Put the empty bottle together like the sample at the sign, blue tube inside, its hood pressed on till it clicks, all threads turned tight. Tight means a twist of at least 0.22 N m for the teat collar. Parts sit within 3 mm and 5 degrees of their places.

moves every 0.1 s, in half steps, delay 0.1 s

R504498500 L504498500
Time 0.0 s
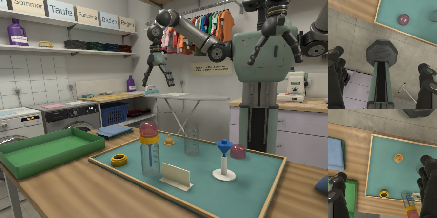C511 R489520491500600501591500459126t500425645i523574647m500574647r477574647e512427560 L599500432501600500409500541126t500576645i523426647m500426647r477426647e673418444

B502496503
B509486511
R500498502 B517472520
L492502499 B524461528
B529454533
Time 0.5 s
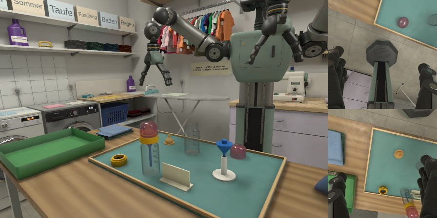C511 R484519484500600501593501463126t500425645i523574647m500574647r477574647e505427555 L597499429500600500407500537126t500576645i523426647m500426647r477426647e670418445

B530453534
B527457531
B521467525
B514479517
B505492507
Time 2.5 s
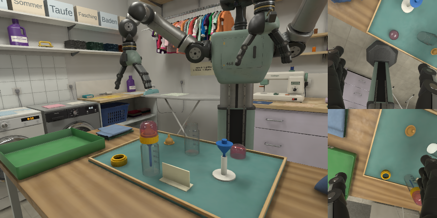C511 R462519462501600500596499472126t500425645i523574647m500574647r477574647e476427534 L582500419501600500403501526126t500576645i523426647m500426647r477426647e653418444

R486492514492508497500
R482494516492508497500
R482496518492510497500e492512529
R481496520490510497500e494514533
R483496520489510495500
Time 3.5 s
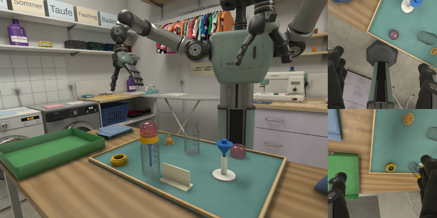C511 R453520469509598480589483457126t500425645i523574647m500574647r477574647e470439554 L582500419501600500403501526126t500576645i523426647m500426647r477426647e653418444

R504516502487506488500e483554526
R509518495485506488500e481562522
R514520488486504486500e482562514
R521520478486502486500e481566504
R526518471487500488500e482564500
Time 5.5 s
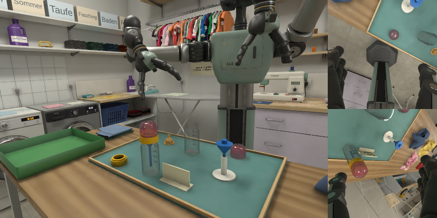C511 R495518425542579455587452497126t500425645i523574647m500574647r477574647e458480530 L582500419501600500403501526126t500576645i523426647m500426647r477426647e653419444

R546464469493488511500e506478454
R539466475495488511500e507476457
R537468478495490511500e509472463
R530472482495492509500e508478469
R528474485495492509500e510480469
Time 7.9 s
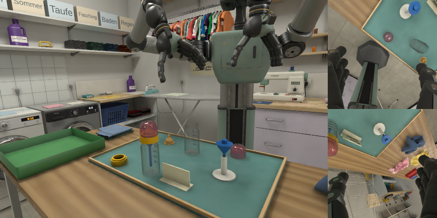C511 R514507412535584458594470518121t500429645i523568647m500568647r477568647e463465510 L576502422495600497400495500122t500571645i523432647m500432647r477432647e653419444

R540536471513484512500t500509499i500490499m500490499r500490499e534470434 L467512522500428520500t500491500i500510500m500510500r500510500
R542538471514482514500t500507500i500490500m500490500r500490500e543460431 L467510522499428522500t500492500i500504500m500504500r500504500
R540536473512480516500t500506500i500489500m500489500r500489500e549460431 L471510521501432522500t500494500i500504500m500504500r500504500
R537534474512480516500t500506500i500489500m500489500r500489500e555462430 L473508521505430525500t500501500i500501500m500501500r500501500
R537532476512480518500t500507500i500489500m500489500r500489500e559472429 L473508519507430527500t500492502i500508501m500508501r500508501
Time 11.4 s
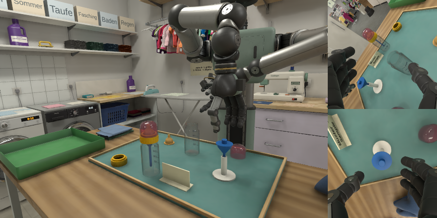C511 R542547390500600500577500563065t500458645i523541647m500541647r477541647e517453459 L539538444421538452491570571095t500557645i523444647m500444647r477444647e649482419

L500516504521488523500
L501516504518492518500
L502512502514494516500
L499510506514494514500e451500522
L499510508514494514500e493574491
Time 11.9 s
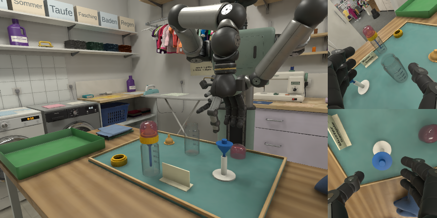C511 R542547390500600500577500563065t500458645i523541647m500541647r477541647e517453459 L539542444419532451473554580095t500557645i523444647m500444647r477444647e625460428

L504512500514494514500e521614476
L508514497514492516500e522614483
L506522499523490527500e521624495
L505538505536486539500e552666500
L508550503539484543500e573670511
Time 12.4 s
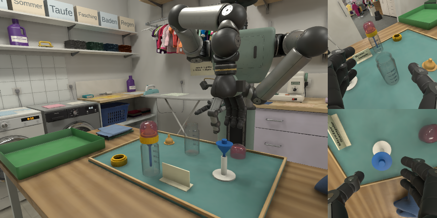C511 R542547390500600500577500563065t500458645i523541647m500541647r477541647e517453458 L539547445417526451459531586095t500557645i523444647m500444647r477444647e627486425

L512566503535488541500e573648525
L509566505525492527500e561608530
L507562505e547576528
L503542504501500504500e528540516
hold
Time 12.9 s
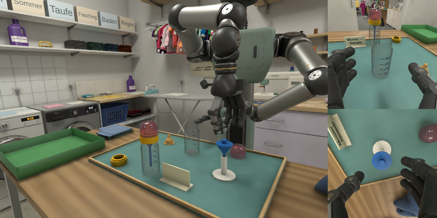C511 R542547390500600500577500563065t500458645i523541647m500541647r477541647e517453459 L541563445416518449448500585095t500557645i523444647m500444647r477444647e643521431

L501502504500500500500
L502498502
hold
hold
R500498504
L501498504
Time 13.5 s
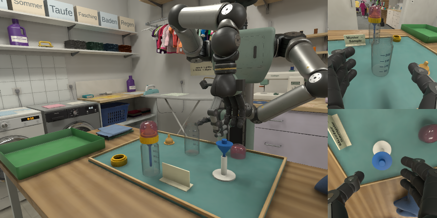C511 R542547390500600500577500563065t500458645i523541647m500541647r477541647e517453459 L541564445416517449448500585095t500557645i523444647m500444647r477444647e645523432

hold
hold
R500502502 L498498502t500498500i500499500m500499500r500499500
R500514502 L489510495t500494500i500502500m500502500r500502500e508506501
R498526504500500502500 L478522485t500494500i500506500m500506500r500505500e515516508
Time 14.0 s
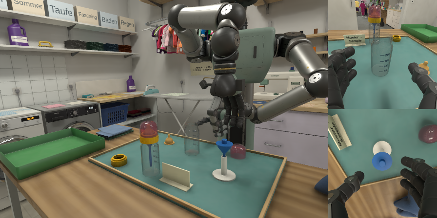C511 R542547390500600500577500563065t500458645i523541647m500541647r477541647e516453459 L541564446416517449448500585095t500557645i523444647m500444647r477444647e645524432

R498532504 L468530478t500496500i500509500m500509500r500509500e515522512
R500532502 L465530475i500504500m500504500r500504500e511522511
R500528502 L464524477i500504500m500504500r500504500e508522513
R502522502 L464514479t500499500e506518513
R502518502 L468508482t500498500e506518513
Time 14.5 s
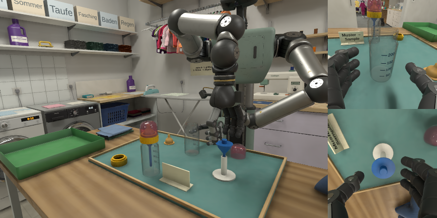C511 R541555390499600500577500563065t500458645i523541647m500541647r477541647e516458457 L532572440416517449448500585083t500552645i523451647m500451647r477451647e647530436

R502518502 L474506485e506518513
R502514502 L479504487t500488500i500506500m500506500r500506500e503510508
R502510502 L483502490t500498500i500500499m500500499r500501500
L490500497t500492500i500504500m500504500r500504500
Lt500503500i500497500m500497500r500498500
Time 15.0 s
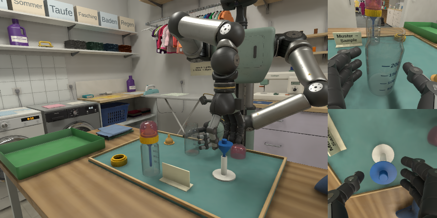C511 R541560390499600500577500563065t500458645i523541647m500541647r477541647e516460457 L525574435416517449448500585072t500545645i523456647m500456647r477455647e647534439

Li500498500m500498500
hold
Rt500502500i500498500m500498500r500498500 L502498500t500499500i500502500m500502500r500501500
R500500502t500505500i500495500m500495500r500495500 Lt500494500i500506500m500506500r500505500
Rt500509500i500491500m500491500r500491500 Lt500490500i500509500m500509500r500509500
Rt500511500i500489500m500489500r500489500 Lt500489500i500511500m500511500r500511500
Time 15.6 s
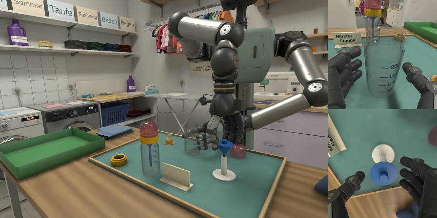C511 R541560390499600500577501563060t500460645i523538647m500538647r477538647e516461457 L524574435416517449448500585070t500545645i523457647m500457647r477456647e647534439

Rt500512500i500488500m500488500r500488500 Lt500489500i500512500m500512500r500512500
Rt500512500i500488500m500488500r500488500 Lt500493500i500507500m500507500r500507500
Rt500501500i500501500m500499500r500501500 Lt500497499i500500499m500501499r500500499
Rt500502499i500503500m500498499r500503500 Lt500496499
R501496504m500497498 Lt500495499
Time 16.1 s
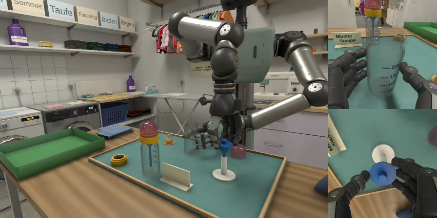C511 R541560390499600500577501564046t500468646i523526647m500532648r477526647e516461457 L524574435416517449448500585057t500538645i523465647m500464647r477464647e647534439

R502484502t500507498i500497499m500492498r500497499 Lt500494499i500502500m500503500r500503500
R502468502 Lt500495499i500503500
R502448502t500506499
R501434504m500493499
R499422510
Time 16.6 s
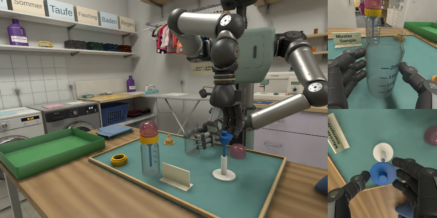C511 R541552390499600500577501564044t500469645i523525646m500531647r477525646e516457458 L524574435416517449448500585056t500537645i523464646m500464647r477464647e647534439

R496414520500498500500
R484428546500494500500
R471450573502492500500e442456547
R465462586502490498500
R465464590500488498500
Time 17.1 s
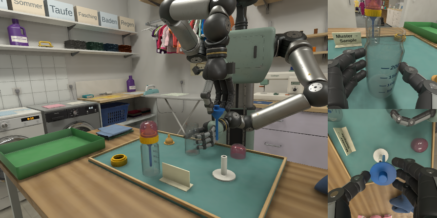C511 R536534402499600500574501567044t500469645i523525646m500532647r477525646e508444466 L524574435416517449448500585056t500537645i523464646m500464647r477464647e647534439

R465466590500488500500e439464567
R465466590502490500500e451458571
R469468589502490500500e453470569
R469476585502492500500e449486566
R473494571502494500500e457498551
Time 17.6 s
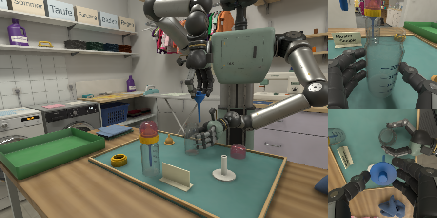C511 R527526425500600499567501574044t500469645i523525646m500532647r477525646e490435486 L524574435416517449448500585056t500537645i523464646m500464647r477464647e647534439

R479508556
R490508531502498500500
hold
hold
hold
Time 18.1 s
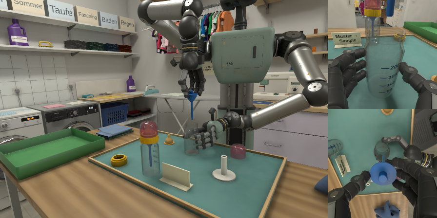C511 R523527435500600500565500576044t500469645i523525646m500532647r477525646e482435495 L524574435416517449448500585056t500537645i523464646m500464647r477464647e647533439

hold
hold
R500518502
R500540502
R500552500498500502500
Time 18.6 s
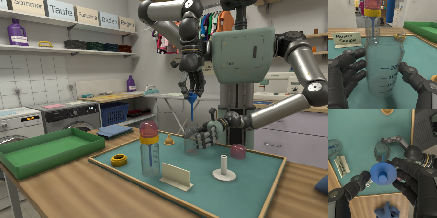C511 R522530435500600501565500576044t500469645i523525646m500532647r477525646e482436494 L524574435416517449448500585056t500537645i523464646m500464647r477464647e647534439

R500556500
R500556502
R502554502e498524484
R502548502
R502540500
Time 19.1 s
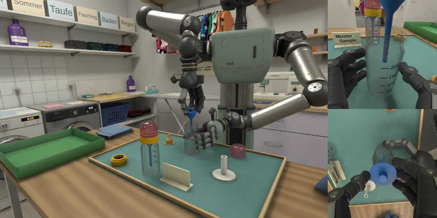C511 R522545435500600500565500576044t500469645i523525646m500532647r477525646e481443490 L524574435416517449448500585056t500537645i523464646m500464647r477464647e647534439

R502534500
R502526502
R502520502
R504516500
R504514500
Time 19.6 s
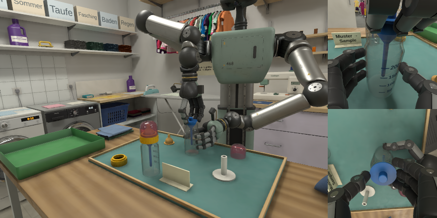C511 R522553435500600500565500576044t500469645i523525646m500532647r477525646e480448488 L524574435416517449448500585056t500537645i523464646m500464647r477464647e647534439

R502512502
R502508502
Re496512498
hold
hold
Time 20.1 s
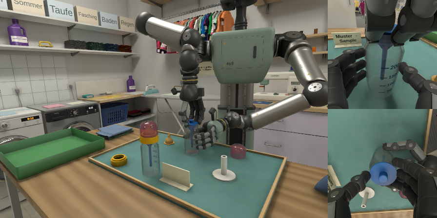C511 R522555435500600500565500576044t500470645i523525646m500532647r477525646e480450487 L524574435416517449448500585056t500537645i523464646m500464647r477464647e647534439

R502500502500502500500t500503499m500494499 Lt500493499i500504500m500505499r500504499
R502500502500504500500t500501500m500498500 Lt500483496i500509499m500510498r500509498
R502500502500504500500t500499500m500501500r500501500 Lt500472492i500515498m500516497r500515497
R502500500500504500500i500501500 Lt500468490i500516497m500518497r500517497
R502500500500506500500t500499500i500502500r500501500 Lt500468490i500517497m500518497r500518497
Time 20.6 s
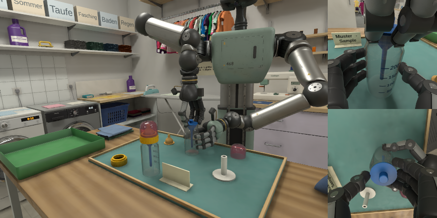C511 R522555435500600500567500574047t500469645i523525646m500533647r477526646e480451487 L524574435416517449448500585053t500535644i523466647m500465646r477465646e647534439

R502496502t500498500m500501500r500502500 Lm500519496
R502484502t500496500i500504500m500502500r500504500 Lr500518496
R501470504t500493500i500509500m500506500r500510500
R492466519500496502500t500491500i500512500m500509499r500512500
R479472536500490502500m500506499
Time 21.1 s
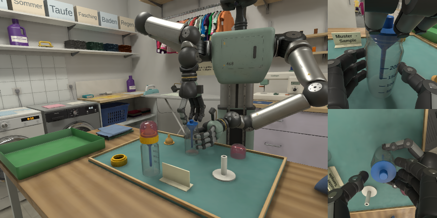C511 R521552435500600500568500573055t500465645i523531646m500537647r477532646e479450488 L524574435416517449448500585051t500535644i523467647m500466646r477466646e647534439

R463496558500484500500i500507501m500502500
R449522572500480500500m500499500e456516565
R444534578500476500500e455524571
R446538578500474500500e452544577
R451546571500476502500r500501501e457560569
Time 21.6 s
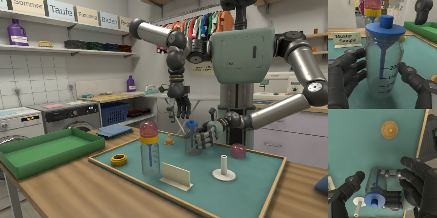C511 R509555452500600499554500584064t500459645i523540647m500541646r477539646e469452504 L524574435416517449448500585051t500535644i523467647m500466646r477466646e647534439

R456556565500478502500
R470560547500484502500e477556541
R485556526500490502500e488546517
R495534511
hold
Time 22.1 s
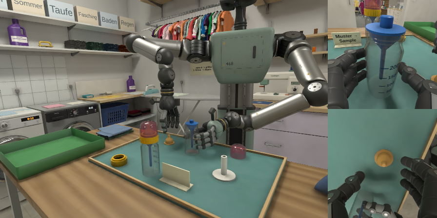C511 R500570465500600499540501592064t500459645i523540647m500541646r477541647e461466519 L524574435416517449448500585051t500535644i523467647m500466646r477466646e647534439

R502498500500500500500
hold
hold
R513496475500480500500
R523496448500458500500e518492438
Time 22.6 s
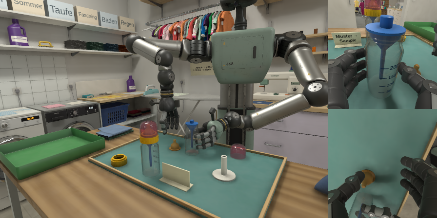C511 R500570465500600499539500592064t500459645i523540647m500541646r477541647e461467519 L524574435416517449448500585051t500535644i523467647m500466646r477466646e647534439

R528496437500452500500e520502432
R525496441500458500500
R516496468500476500500
R507496491
hold
